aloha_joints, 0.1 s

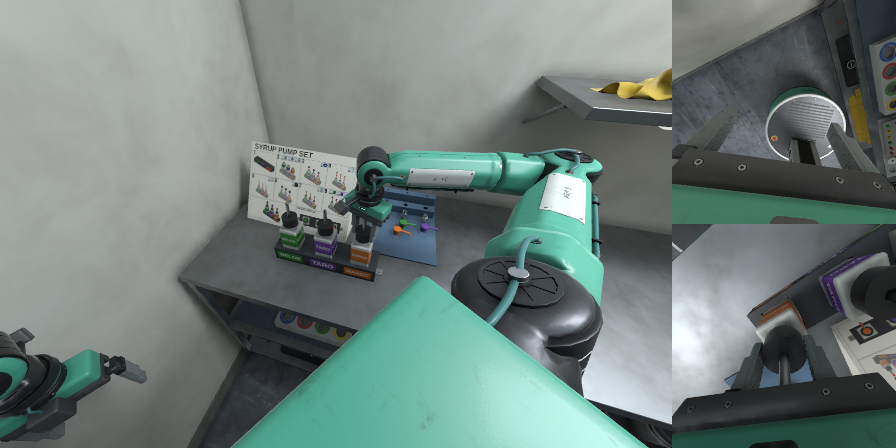R joints 67 84 -69 131 -93 90 -56, 403 -392 169, 0 0 -100, 98 21 0, 47. L joints 53 53 -59 129 73 -103 68, 437 232 119, 0 0 -100, 0 -100 0, 110. Torso joints 676. Base. Head -40 44. Camera 118 -53 630, 55 -46 -70, -64 -77 0
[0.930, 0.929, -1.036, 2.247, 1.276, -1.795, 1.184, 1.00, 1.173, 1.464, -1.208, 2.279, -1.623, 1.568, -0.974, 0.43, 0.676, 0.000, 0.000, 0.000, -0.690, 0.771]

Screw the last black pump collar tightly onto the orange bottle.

[0.930, 0.929, -1.036, 2.247, 1.275, -1.795, 1.183, 1.00, 1.158, 1.468, -1.193, 2.278, -1.620, 1.565, -0.483, 0.38, 0.676, 0.000, 0.000, 0.000, -0.690, 0.771]
